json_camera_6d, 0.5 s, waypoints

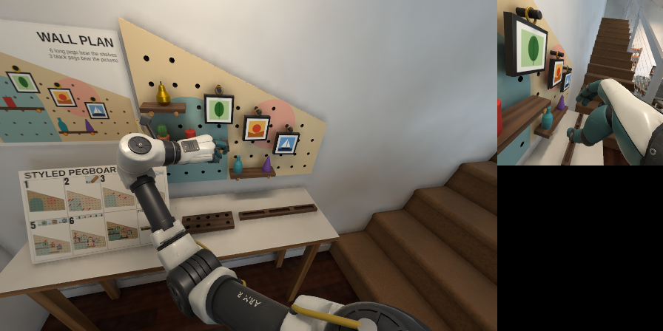R -111 -35 584, 26 26 93, 89 -44 -12, 52, tips 15 13 124, 24 81 126, 6 80 126, -10 40 66, -21 39 60. Base. Head -43 28. Camera 645, 8 -83 -54
{"arm": {"position": [-0.111, -0.035, 0.584], "rotation": [-0.381, -0.857, 0.348, 0.888, -0.444, -0.122], "gripper": 0.052, "thumb": [0.015, 0.013, 0.124], "index": [0.024, 0.081, 0.126], "middle": [0.006, 0.080, 0.126], "ring": [-0.010, 0.040, 0.066], "little": [-0.021, 0.039, 0.060]}, "base": [0.000, 0.000, 0.000], "head": [-0.742, 0.486]}

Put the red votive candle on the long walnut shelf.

{"arm": {"position": [-0.065, 0.007, 0.562], "rotation": [-0.374, -0.821, 0.432, 0.699, -0.555, -0.450], "gripper": 0.052, "thumb": [0.015, 0.013, 0.124], "index": [0.024, 0.081, 0.126], "middle": [0.006, 0.080, 0.126], "ring": [-0.010, 0.040, 0.066], "little": [-0.021, 0.039, 0.059]}, "base": [0.000, 0.000, 0.001], "head": [-0.742, 0.486]}
